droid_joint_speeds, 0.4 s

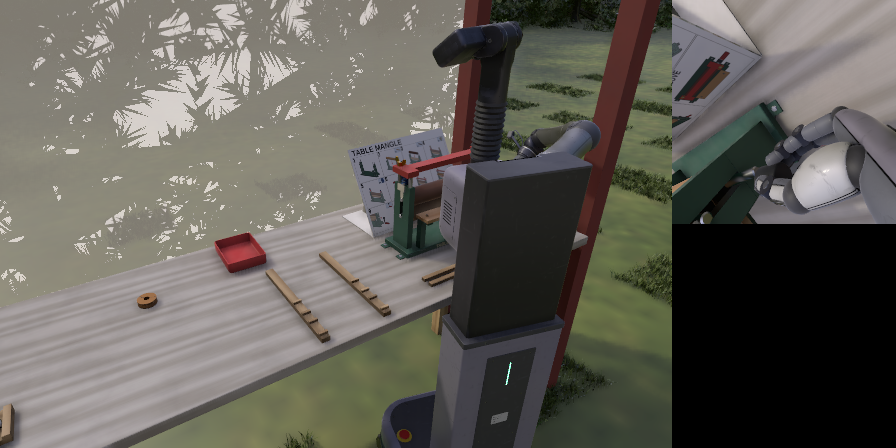R joints 124 63 26 65 -18 -89 49, 448 -321 147, -27 96 -12, 17 -7 -98, 12, tips 13 25 104, 17 47 104, 5 53 105, -11 46 102. Torso joints 708. Base. Camera -840 584 771, 85 -22 -47, -26 -96 -3

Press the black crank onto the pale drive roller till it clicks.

[-0.09, -0.04, -0.03, 0.06, 0.07, 0.03, 0.07, 1.00, -0.003, 0.000, -0.003, 0.000, 0.002, 0.000, 0.000, 0.000, 0.000, 0.000, 0.000, 0.000, 0.000, 0.000, 0.000, 0.000]
